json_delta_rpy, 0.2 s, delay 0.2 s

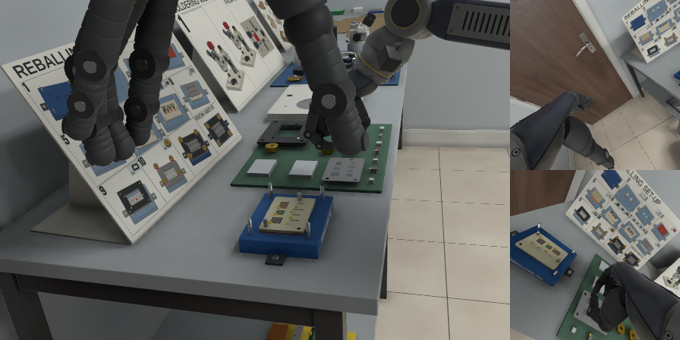R 397 -244 63, 0 0 -100, 100 0 0, 0, tips 18 36 106, 19 55 107, 6 44 64, -10 43 57, -22 42 52. L 362 290 302, 0 0 -100, -100 0 0, 96, tips 15 12 123, 21 -106 124, 4 -106 125, -13 -107 122, -28 -104 102. Base. Camera 272 521 390, 30 -86 -41, -95 -29 -9

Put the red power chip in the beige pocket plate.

{"right": {"position": {"x": 12.7, "y": 51.0, "z": -0.4}, "rotation": {"roll": -0.4, "pitch": -0.2, "yaw": 0.1}}, "left": {"position": {"x": 0.0, "y": 0.3, "z": -0.1}}}
